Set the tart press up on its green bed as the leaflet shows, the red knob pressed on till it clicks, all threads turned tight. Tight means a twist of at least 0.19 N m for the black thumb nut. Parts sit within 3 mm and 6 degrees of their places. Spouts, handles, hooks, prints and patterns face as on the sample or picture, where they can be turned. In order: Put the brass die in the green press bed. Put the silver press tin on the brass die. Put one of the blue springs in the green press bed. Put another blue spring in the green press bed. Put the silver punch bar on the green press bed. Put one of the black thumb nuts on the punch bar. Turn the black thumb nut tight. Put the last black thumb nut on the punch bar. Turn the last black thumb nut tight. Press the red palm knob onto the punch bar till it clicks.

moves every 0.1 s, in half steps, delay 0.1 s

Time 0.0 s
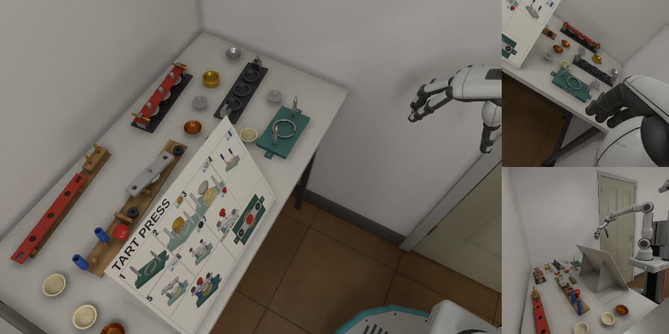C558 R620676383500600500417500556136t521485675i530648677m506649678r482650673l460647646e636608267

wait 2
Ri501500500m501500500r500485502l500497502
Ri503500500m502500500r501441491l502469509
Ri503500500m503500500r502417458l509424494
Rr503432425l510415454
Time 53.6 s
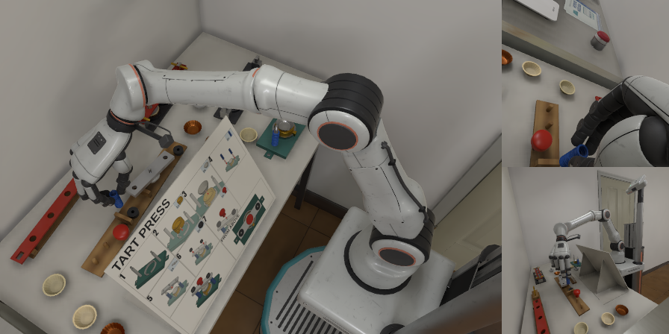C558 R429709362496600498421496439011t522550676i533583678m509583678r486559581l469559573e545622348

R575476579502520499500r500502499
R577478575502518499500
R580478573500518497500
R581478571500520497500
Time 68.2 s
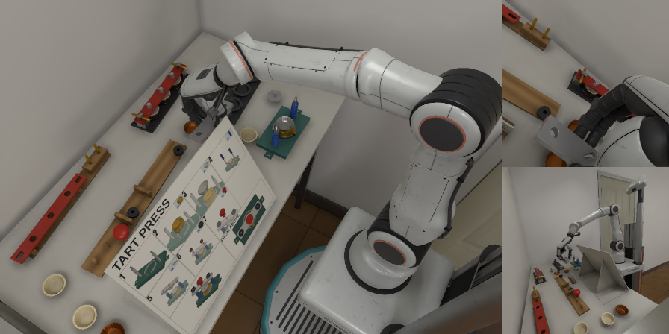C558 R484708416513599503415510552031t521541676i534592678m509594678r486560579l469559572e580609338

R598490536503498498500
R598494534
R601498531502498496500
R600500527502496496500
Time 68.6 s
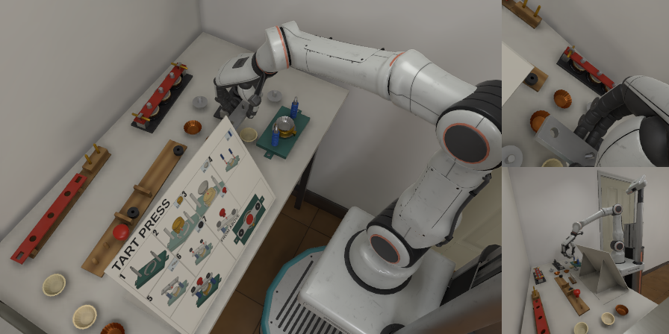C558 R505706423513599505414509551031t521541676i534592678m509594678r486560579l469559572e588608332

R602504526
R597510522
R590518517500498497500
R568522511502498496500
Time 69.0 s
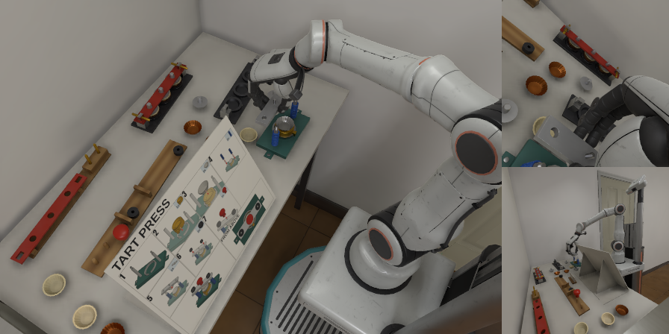C558 R524708428513599506414509550031t521541676i534592678m509594678r486560579l469559572e592608326

R542524506
R517518502
R506510501t505527492r499501500
hold
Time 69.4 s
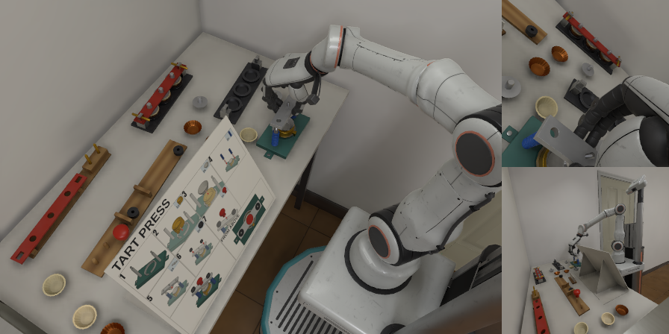C558 R534712430514599507413509549031t521541676i534592678m509594678r486560579l469559572e592608324

hold
hold
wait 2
R499500498
hold
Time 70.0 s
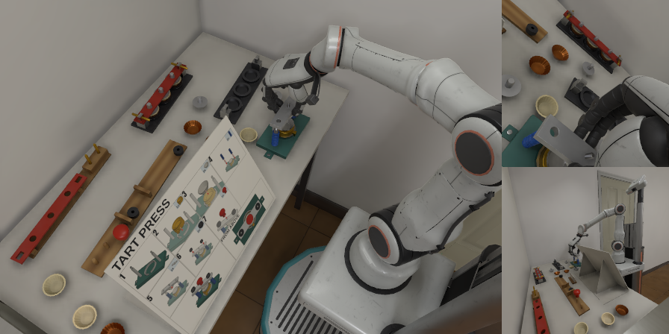C558 R534713430515599507413510549031t522541676i534592678m509594678r485561580l469559572e591608325

hold
hold
R499502498505500504500
R499506498510502507500
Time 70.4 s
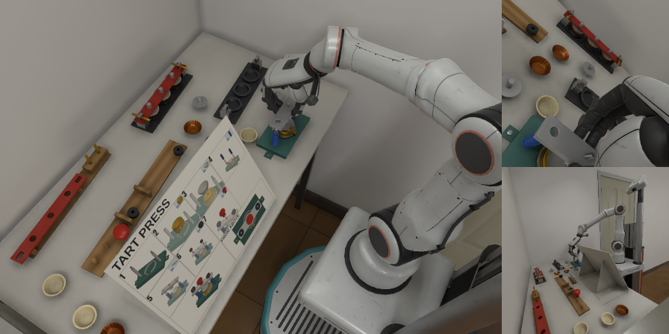C558 R533713430515599507413509549031t522541676i534592678m509594678r485561580l469559572e591608325

R500510497508502507500
R502516499
R502522499501502502500
R502524499
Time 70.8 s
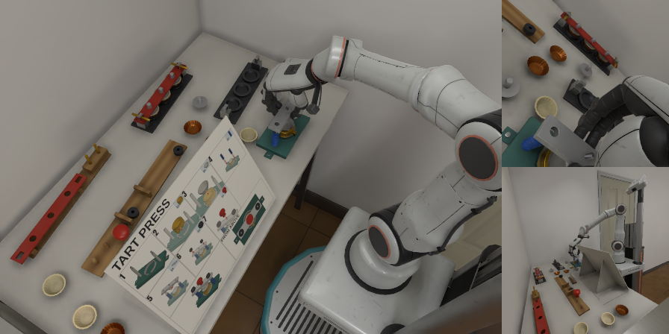C558 R533716430511599511414504550031t522541676i534592678m509594678r485561580l469559572e592608323

R502522499
R500518500
R500512500
hold
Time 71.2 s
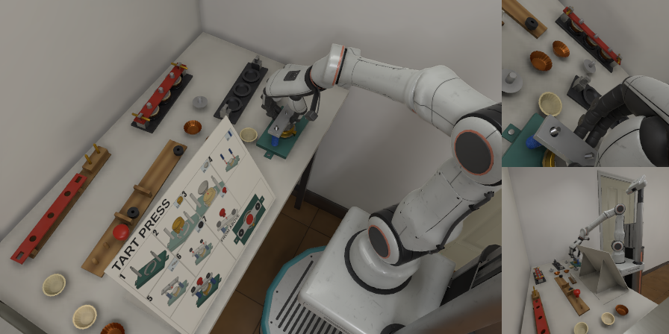C558 R533721430511599512414504551031t522541676i534592678m509594678r485561580l469559572e591608325

hold
Rt502521494i498488497m499487495
Rt501507498i499496499m500495498
Rt500499500i500501500m500501500
Rt500499500i500501500
Rt500499500i500502500m500503500
Rt500498500i500502500m500503500
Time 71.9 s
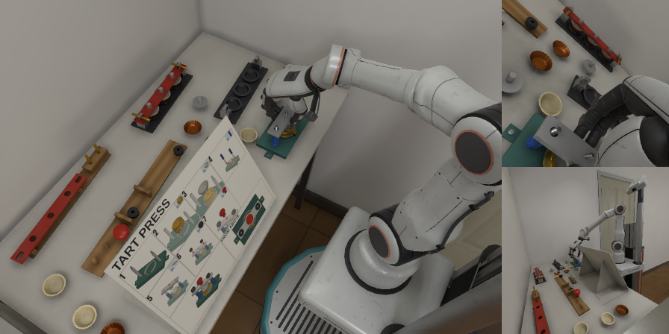C558 R533721430511599512414504551034t522539676i534594678m509595678r485561580l469559572e591608325

Rt500494500i500506500m500506500r500499502l500499502
Rt500492501i500507500m500506500r501496505
Rt500495501m500504500r500497509l501497507
Rr500500506l501499504
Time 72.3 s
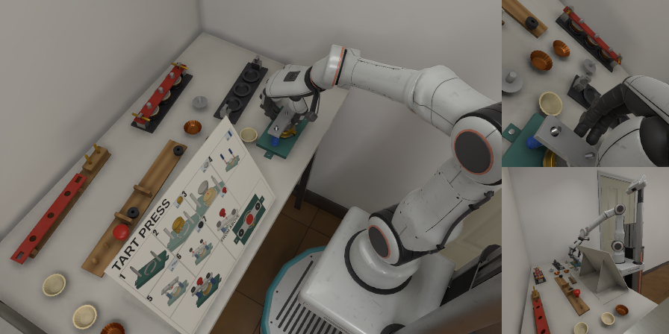C558 R533721430511599512414504551043t521535676i534598678m509600678r486560581l468559573e591608325

Rr500500504l501498507
R500490500r500500503l501499506
R500478500r500500503
R500464500r500500503
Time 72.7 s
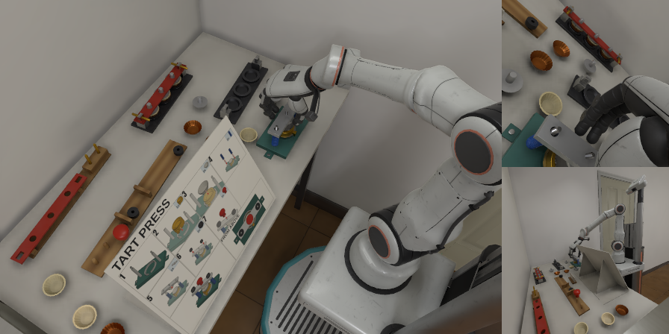C558 R533721430511599512414504551050t521531677i534602678m509602678r486557589l469556582e591608325

R502458499r500500503l501500501
R502462499
R500474500
R500486500
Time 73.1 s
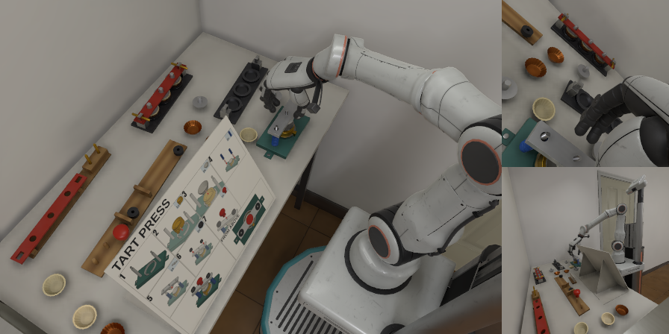C558 R533713430511599512414503551050t521531677i534602678m509602678r486557593l470555584e593609321

R500496500
hold
hold
Rt500499500
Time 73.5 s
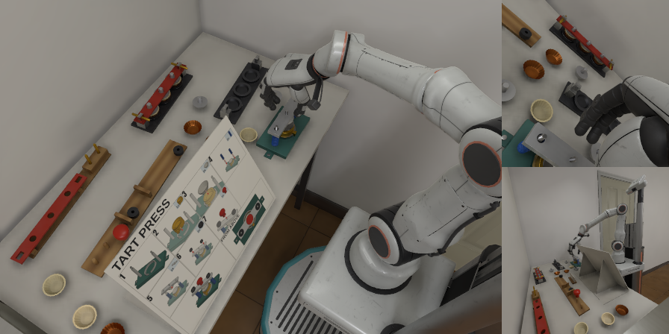C558 R533711430511599512414504551050t521531677i534602678m509602678r486557593l470555584e593609321

Rt500495501i499507502m499494497
Rt500481502i496522503m498476481
Rt500466501i494531501m498463456
Rt500462497i490534496m500469444
Rt500473496i492524495m501487457
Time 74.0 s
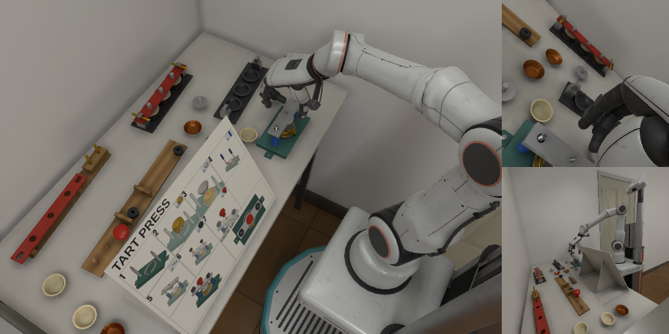C558 R533711430511599512414504551067t521511679i530624681m507575655r486557593l470555584e593609321

Ri494513497m501498475
Ri498504499m501500489
Rm501500494
R500496500t500502501i500497501
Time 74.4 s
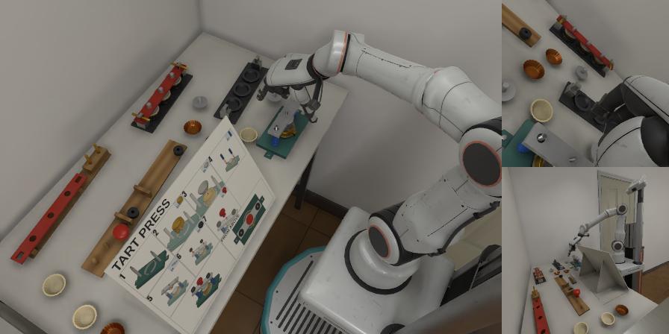C558 R533711430511599512414504551100t521485675i522649676m508562609r486557593l470555584e593609321

R497486500500498500500t500508502i500492502m500500499
R490476497498496501500t500512501i500489501
R468470491497490502500t500513501i500489501
R448474487495482504500i500489500
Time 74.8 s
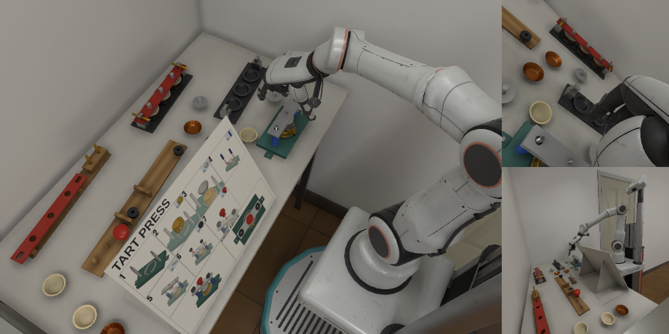C558 R532709430511599512413504549088t521491677i522639678m509562606r486557593l470555584e593609320

R427488483494476505500i499488500
R413500481490472507500t500503498i500489500
R406510478489470508500t500508499i500489500
R405516477489468508500t500510500i500489500
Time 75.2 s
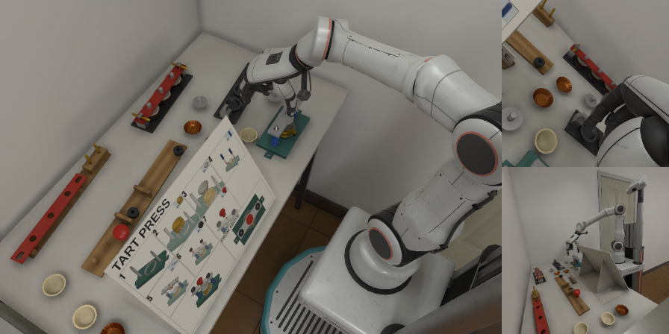C558 R517705426506599509406503534071t521501677i521624678m509562606r486557593l470555584e591608327

R408524477489468508500t500511500i500489500
R406528478488470507500t500511500i500488500
R406530478489470506500t500510500i500488500
R409530479489470506500t500510500i500489500
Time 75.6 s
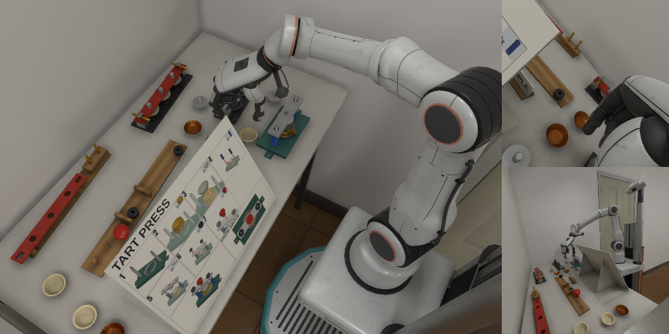C558 R496710421502600501401502511050t521515677i521610678m509562606r486557593l470555584e582609341

R409534479488472507500t500510500i500494500
R410538480488472507500t500510500i500496500
R414540479489472506500t500505500
R416542481490472503500t501507499i501489498m500500498r500500499l500500499
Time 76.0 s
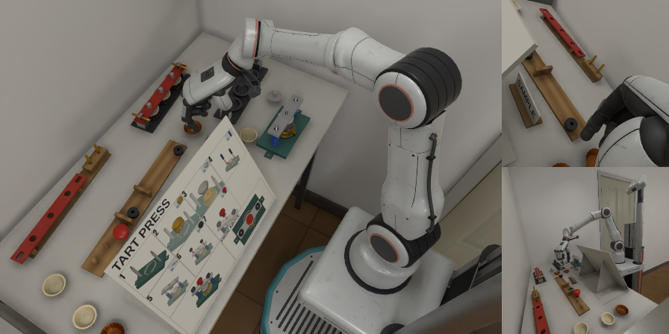C558 R477717416500600493401500489032t521527677i522600678m509562605r486558593l470555584e569614355

R427540483491476502500t500502500i500499500m499500500r500500501l500500501
R442538486492482503500t500503500i500499500m500500501r500500501l500500501
R463530491495488504500t501511498i501492498m500500498r500500498l500500498
R479524496497494502500t500502500i499502500m500500501r500499500l501500500
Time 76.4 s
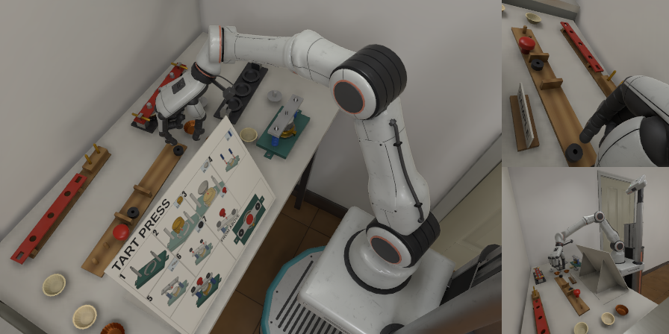C558 R461726412502599487404498471026t521532677i522596678m509562605r486557594l470555585e555623366

R493512498m500500501r500500501
R499504498500500503500l500500501
R502498499
hold
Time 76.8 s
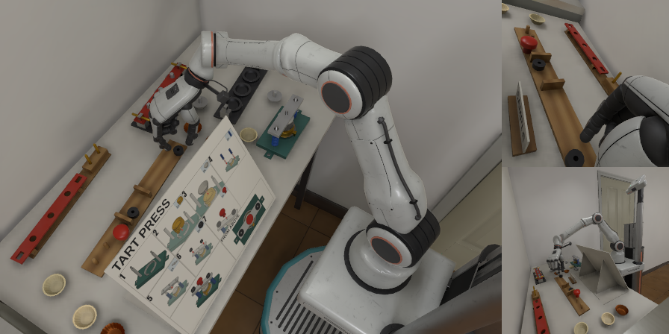C558 R457729411502599486405497468024t522535676i522597678m509562606r486557594l470555585e552626368

hold
hold
R503498500
R503496500
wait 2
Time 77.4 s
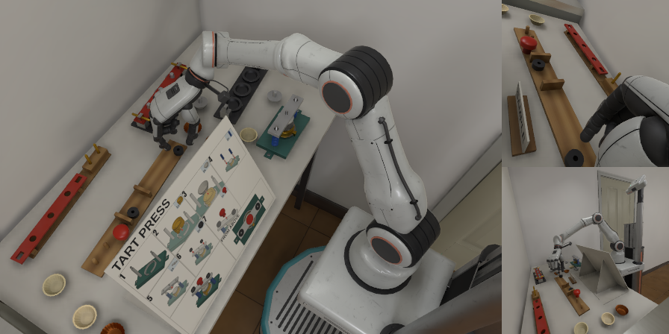C558 R458729411501599486405497468024t522534677i522598678m509562606r486557594l469555585e552626368

hold
R502508499
R500518500
R499526498
R500528500
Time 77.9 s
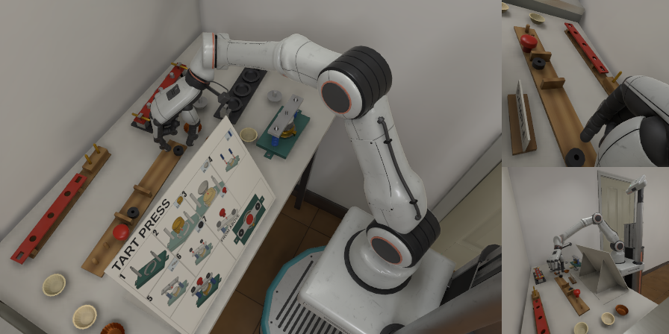C558 R457731411501599486405497468024t522534677i522598678m509562606r486557594l469555585e552626369

R502524499
R502514499
R502504499
hold
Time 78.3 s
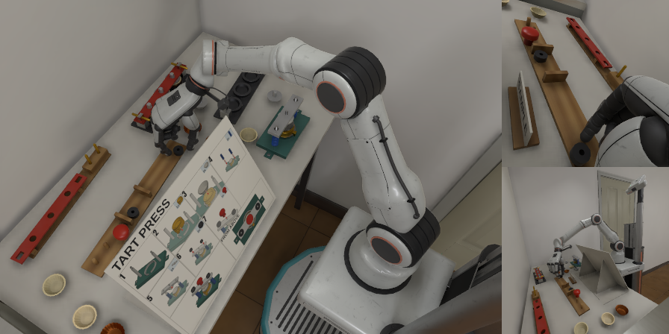C558 R457736411501599486405497468024t522534677i522598678m509562606r486557594l469555585e550628370

hold
Rt500503500i500497500
Rt500509500i500492500
Rt500512500i501488500
Rt500502499i500497499r500500499
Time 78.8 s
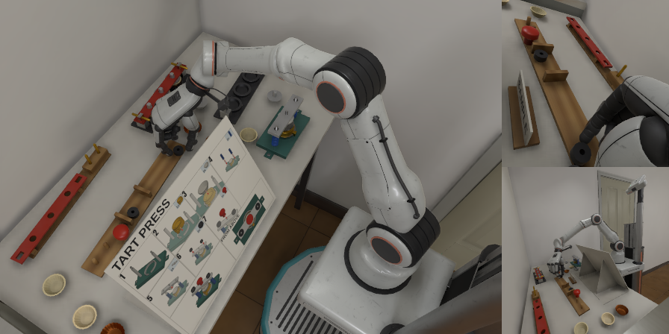C558 R457737412501599486405497468016t522540677i522593678m509562606r486557594l469555585e550628370

Rt500506498i500494498m500500497r500500497l501500498
Rt501511497i501489497m500499495r500500496l501501496
R504496499t501514497i502487497m500500495r500500496
R512488503m500500495r500500496l501501496
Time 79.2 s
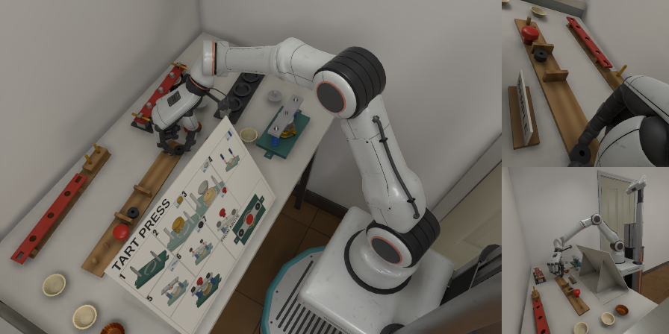C558 R457737411501599486405497468011t522543676i522588678m509562602r486557591l470556582e550628370

R524476509500502500500t501514496i502487496m500500495r500500496l501501497
R548466517500504500500m500500496r500500496l501501497
R569460525500504500500m500500496r500501496l500501497
R585458533500504500500m500500496r500501496l500501497
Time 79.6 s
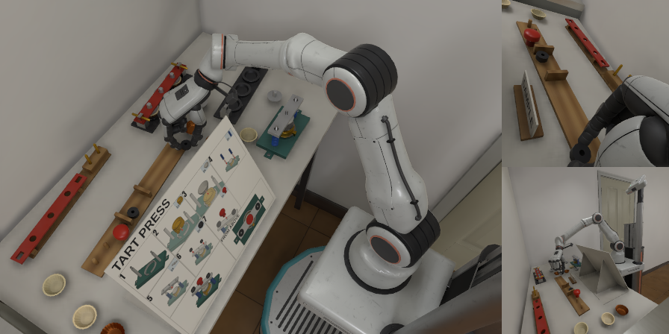C558 R464731414501599486405497470010t522544676i522588678m509562596r486557586l470557577e554625369

R593460537498506501500m500500496r499501496l500501497
R596464538499506498500m500500496r499501496l500501497
R596466538499506498500
R599466538498506497500m500502498r500502498l500501498
